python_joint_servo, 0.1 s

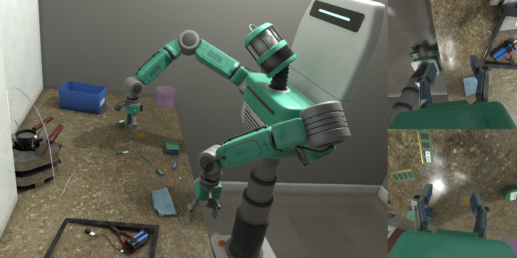R joints 121 30 21 85 -47 -48 9, 572 -383 99, 0 0 -100, 21 -98 0, 78. L joints 147 45 16 125 -70 -50 -38, 396 365 161, 0 0 -100, 100 7 0, 70. Torso joints 333. Base. Camera 721 1218 916, -25 -86 -44, -97 22 13
right.servo_j([2.110, 0.515, 0.374, 1.476, -0.819, -0.846, 0.155])
right.gripper.move(0.078)
left.servo_j([2.558, 0.787, 0.277, 2.185, -1.217, -0.868, -0.666])
left.gripper.move(0.070)
torso.move(0.333)
base.move(0.000, 0.000, 0.000)

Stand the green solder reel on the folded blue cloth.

right.servo_j([2.089, 0.578, 0.343, 1.368, -0.787, -0.885, 0.217])
right.gripper.move(0.083)
left.servo_j([2.559, 0.785, 0.278, 2.184, -1.215, -0.871, -0.666])
